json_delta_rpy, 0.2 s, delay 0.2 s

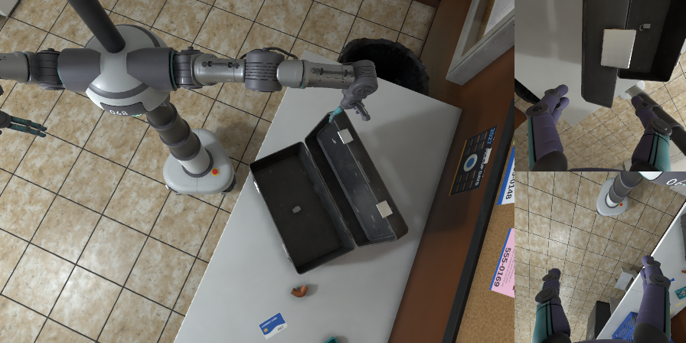R 224 -170 1446, 0 0 -100, 0 100 0, 83, tips 0 -50 96, 8 49 97, -8 49 97. L 125 596 1282, 9 1 -100, 41 -91 3, 68, tips 0 40 96, 8 -39 97, -8 -39 97. Camera 471 358 2135, -21 0 -98, 1 100 -1

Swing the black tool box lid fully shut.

{"left": {"position": {"x": 0.9, "y": 0.1, "z": -12.4}}}
